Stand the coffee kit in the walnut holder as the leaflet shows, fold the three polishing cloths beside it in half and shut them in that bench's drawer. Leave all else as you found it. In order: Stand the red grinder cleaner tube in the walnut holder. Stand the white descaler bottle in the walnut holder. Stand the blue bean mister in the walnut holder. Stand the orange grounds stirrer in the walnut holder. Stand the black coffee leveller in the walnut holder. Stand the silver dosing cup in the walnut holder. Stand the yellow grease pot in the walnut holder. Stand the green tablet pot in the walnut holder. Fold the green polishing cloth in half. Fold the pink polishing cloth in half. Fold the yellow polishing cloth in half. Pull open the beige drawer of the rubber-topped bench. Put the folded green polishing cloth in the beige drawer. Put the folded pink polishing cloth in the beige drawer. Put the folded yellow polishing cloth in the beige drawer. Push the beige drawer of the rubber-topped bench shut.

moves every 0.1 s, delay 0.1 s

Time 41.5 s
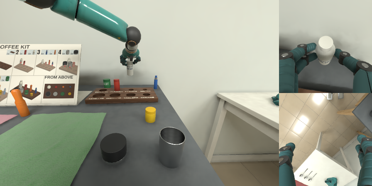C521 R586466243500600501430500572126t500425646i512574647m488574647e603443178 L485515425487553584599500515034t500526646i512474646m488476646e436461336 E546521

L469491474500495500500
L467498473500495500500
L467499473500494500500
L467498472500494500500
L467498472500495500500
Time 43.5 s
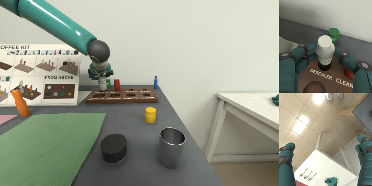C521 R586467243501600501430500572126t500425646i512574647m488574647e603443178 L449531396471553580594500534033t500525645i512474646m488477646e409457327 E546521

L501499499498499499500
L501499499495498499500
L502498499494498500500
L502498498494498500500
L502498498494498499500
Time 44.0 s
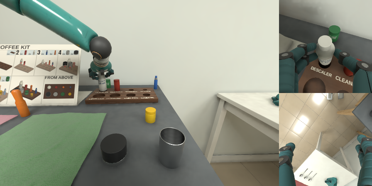C521 R586466243501600501430500572126t500425646i512574647m488574647e603443178 L450531395470559575593502536033t500525645i512474646m488477646e409456327 E546521

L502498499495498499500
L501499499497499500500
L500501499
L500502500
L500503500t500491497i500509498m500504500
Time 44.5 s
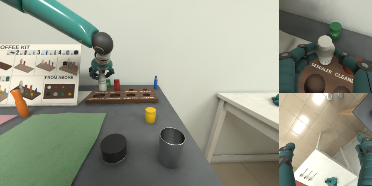C521 R586466243501600501430500572126t500425646i512574647m488574647e603443178 L450531395468563571592504538033t500525645i512474646m488477646e410456327 E546521

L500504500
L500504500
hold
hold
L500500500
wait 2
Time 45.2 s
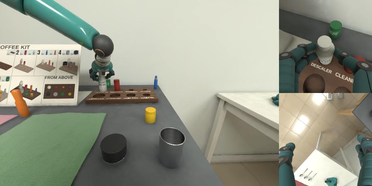C521 R586466243501600501430500572126t500425646i512574647m488574647e603443178 L450533395468563571592504538033t500525645i512473647m488476647e411456328 E546521

L500502500
L499504500
L499505499
L500504499
hold
L500501500
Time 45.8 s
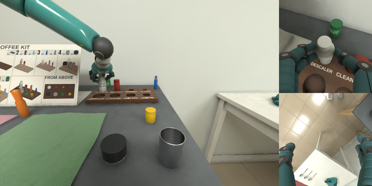C521 R586466243501600501430500572126t500425646i512574647m488574647e603443178 L450535394468563571592504538033t500525645i512473647m488476647e411457328 E546521

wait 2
Lt500496499i500505499m500502499
Lt500500501i500501500m500500501
Lt500501500i500498500m500498500
Lt500502500i500497500m500497500
Lt500503500i500496500m500496500
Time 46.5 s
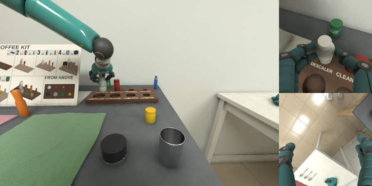C521 R586467243501600501430500572126t500425646i512574647m488574647e603443178 L450535395468563571592504538036t500526646i512472647m488475647e411457328 E546521

Lt500508500i500492500m500491500
Lt500511500i500491500m500488500
Li500494500m500491500
hold
hold
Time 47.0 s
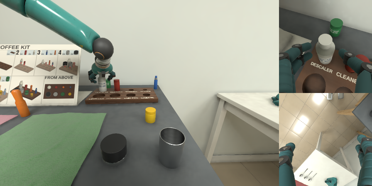C521 R586466243501600501430500572126t500425646i512574647m488574647e603443178 L450535394468563571592504538057t500537646i512463647m488463647e411457328 E546521

Lt500501500
Lt500501500
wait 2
L501497496501500500500
L503493492502501500500
L505488488502502500500
L507486484503503500500
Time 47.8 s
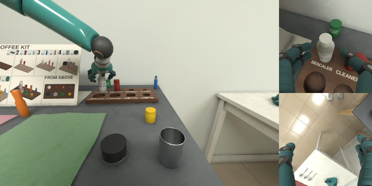C521 R586466243501600501430500572126t500425646i512574647m488574647e603443178 L451533392469562572593503537059t500539646i512463647m488463647e410457328 E546521

L514485484504505500500
L522486487505506500500t500499500i500501500m500501500
L533492496505506500500
L542499506505506501500
L547503512505506501500t500496499i500503499m500503499e537509516
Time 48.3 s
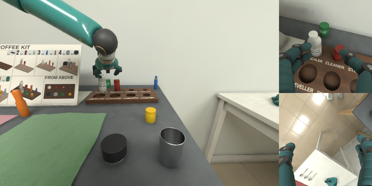C521 R586466243501600501430500572126t500425646i512574647m488574647e603443178 L463526387477556580596500528058t500538646i512463647m488463647e411456328 E546521

L547503513505506501500t500498500i500502500m500502500
L548502512505506501500t500497500i500503500m500503500
L547503512505506501500t500500501i500500501m500500501
L547503512505507501500t500496500i500503500m500503500
L547503512505507501500t500499500i500501500m500501500
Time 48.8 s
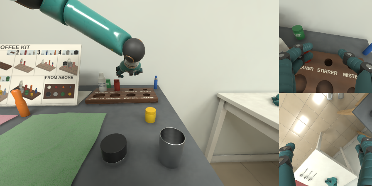C521 R586466243501600501430500572126t500425646i512574647m488574647e603443178 L489528394485548587599501517053t500535646i512465647m488465647e431462335 E546521

L547503512505506500500
L546504512505506500500t500499500i500501500m500501500e537511501
L543505513505506500500t500499500
L539507514505506500500
L532511515504505500500i500501500m500501500
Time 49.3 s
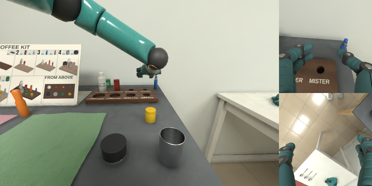C521 R586466243501600501430500572126t500425646i512574647m488574647e603443178 L514530401494540592600500506049t500533646i512467647m488467647e451469337 E546521

L524514516503504500500
L516516516502503500500
L511516514501502500500t500499500i500501500m500501500
L509515513501502500500
L508514512e516509495
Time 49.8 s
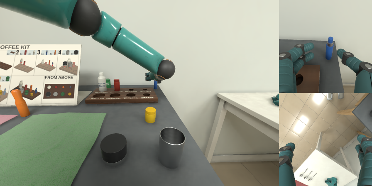C521 R586466243501600501430500572126t500425646i512574647m488574647e603443178 L524538410499536593600500501047t500533646i512468647m488468647e463478334 E546521

L507510509501501500500e515505496
L505506506e511503497
L502503503e505501498
hold
hold
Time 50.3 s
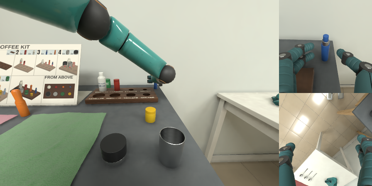C521 R586466243501600501430500572126t500425646i512574647m488574647e603443178 L527542413500534594600500500047t500532646i512468647m488468647e470481332 E546521

L499502500500500500500
hold
Lt500499500i500501500m500501500
L500502504t500496499i500504499m500504499
L500504509t500497500i500503500m500503500e507503498
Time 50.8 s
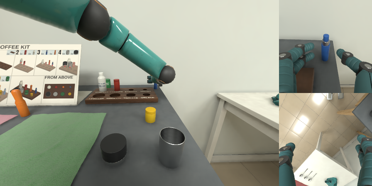C521 R586466243501600501430500572126t500425646i512574647m488574647e603443178 L527542414500534594600500500046t500532646i512469647m488469647e470481332 E546521

L500506511t500497500i500502500m500503500
L501505512i500502500m500502500
L500505510t500497500i500502500m500502500
L500503508t500500501i500501500m500501500
L500502505t500501500e505501497
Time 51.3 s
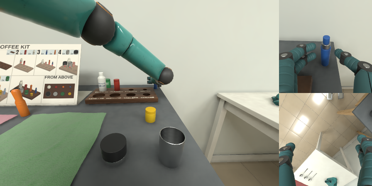C521 R586466243501600501430500572126t500425646i512574647m488574647e603443178 L527545419500534594600500500038t500527645i512473647m488473647e473484331 E546521

Lt500501500
hold
hold
Lt500496500i500504500m500504500
Lt500495500i500505500m500505500
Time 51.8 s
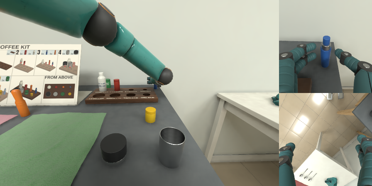C521 R586466243501600501430500572126t500425646i512574647m488574647e603443178 L527545420500534594600500500038t500528646i512473647m488473647e474485330 E546521

Lt500495500i500505500m500505500
Lt500495500i500505500m500505500
Lt500495500i500505500m500505500
Lt500495500i500505500m500505500
Lt500495500i500505500m500505500
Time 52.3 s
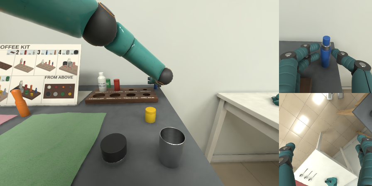C521 R586466243501600501430500572126t500425646i512574647m488574647e603443178 L527545420500534594600500500024t500521646i512480647m488480647e474485330 E546521

Lt500495500i500505500m500505500
Lt500499500i500501500m500501500
Lt500496498i500503499m500502499
Lt500494497i500504498m500504498
hold
Lt500494498i500505498m500505498
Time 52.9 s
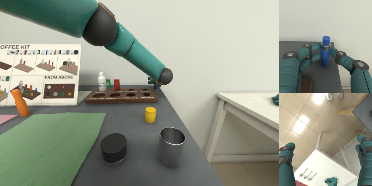C521 R586466243501600501430500572126t500425646i512574647m488574647e603443178 L527545420500534594600500500018t500518645i512483647m488483647e474485330 E546521

Lm500505499
hold
L501499500
L501495500
L500489500
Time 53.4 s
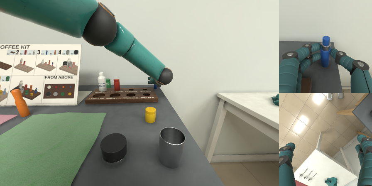C521 R586466243501600501430500572126t500425646i512574647m488574647e603443178 L527545420500534594600500500017t500518645i512483646m488483647e474485330 E546521

L499483500
L499479499
L496477494500498500500
L490479489500497500500
L484486482500495500500
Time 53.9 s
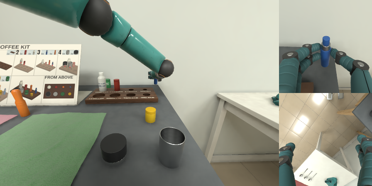C521 R586466243501600501430500572126t500425646i512574647m488574647e603443178 L526536419499534594600500501017t500518645i512483646m488484647e471477332 E546521

L479494477500493500500
L478499474500492500500
L477500474500492500500
L479500475500492500500
L481501478500493500500
